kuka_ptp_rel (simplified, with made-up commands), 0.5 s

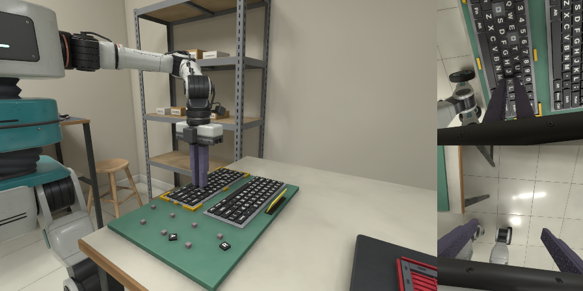R joints 107 39 -88 107 -74 98 -110, 415 -148 1018, 0 0 -100, 0 -100 0, 128. L joints 80 70 -97 108 81 -75 133, 409 360 793, 0 0 -100, 100 7 0, 15. Torso joints 329. Base. Camera 831 -72 1049, -61 75 -24, 77 63 0

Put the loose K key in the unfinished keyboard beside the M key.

L: PTP_REL {A1 -0.98, A2 -0.35, A3 -0.30, A4 -0.53, A5 -0.63, A6 1.05, A7 0.64}
L: GRIP(29.8)
